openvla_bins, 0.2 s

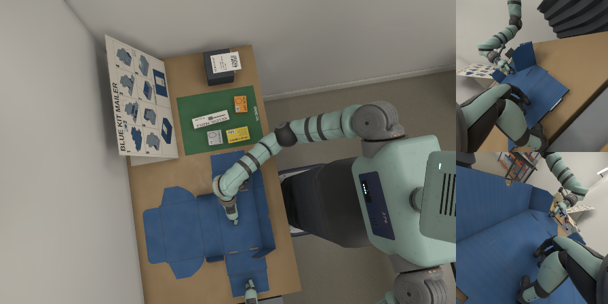R 17 237 1189, -2 17 99, 18 97 -16, 25, tips 13 13 91, 13 66 91, 5 36 62. L 85 524 1144, -4 6 100, 16 99 -6, 25, tips 13 -13 90, 14 -66 92, 5 -37 62. Base. Camera 1209, 2 -16 -99

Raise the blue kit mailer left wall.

128 128 128 128 128 128 109 128 128 128 128 128 128 128 128 128 128 125 130 128 128 128 81 128 128 128 128 128 128 128 128 128 128 128 128
